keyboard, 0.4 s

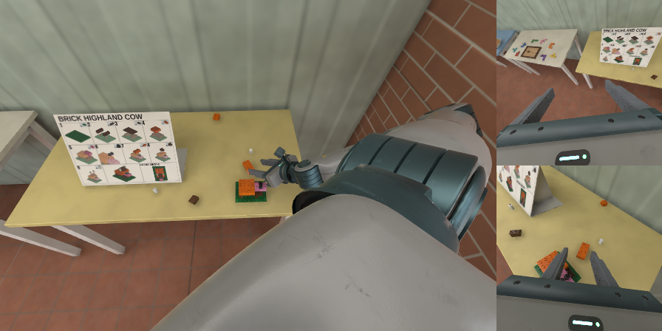R 38 673 463, -53 65 55, 72 0 69, 56. L -570 185 -43, -44 73 52, 86 18 47, 128. Base. Head -43 55. Camera 779, 0 82 57, 100 0 0

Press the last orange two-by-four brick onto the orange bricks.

R> a5 f1 w18 q16 z10
